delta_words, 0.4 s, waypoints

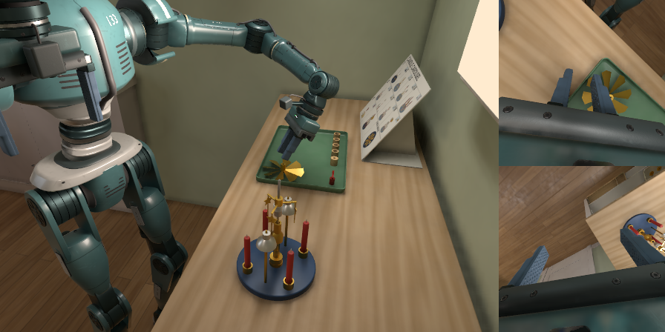R -265 194 415, 0 100 0, 56 0 83, 110. L 92 468 819, -46 88 -10, -23 -1 97, 29. Base. Camera 598, -1 53 85, 100 1 0

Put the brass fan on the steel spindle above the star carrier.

R right 0 L right 13 down 61 away 92 cw 9 B500500500
